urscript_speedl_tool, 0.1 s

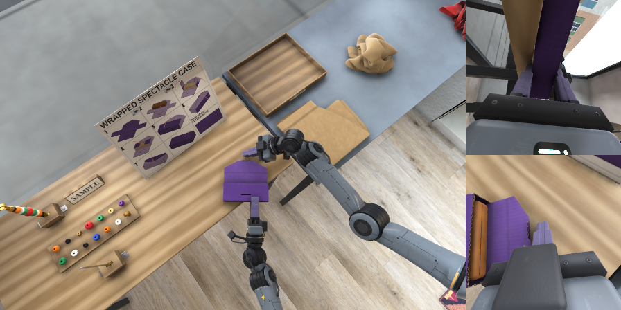R 57 1025 351, -74 67 0, 0 0 100, 0. L 83 1030 166, 1 -13 99, 0 -99 -13, 40. Base. Camera 1872, 0 95 32, 100 0 0

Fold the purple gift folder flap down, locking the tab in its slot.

speedl(in_tool([0.016, -0.067, -0.008, 0.00, 0.00, 0.00]), a=5) # right
rq_move(255) # right
speedl(in_tool([0.000, 0.000, 0.000, 0.00, 0.00, 0.00]), a=5) # left
rq_move(173) # left
set_base([0.000, 0.000, 0.00])
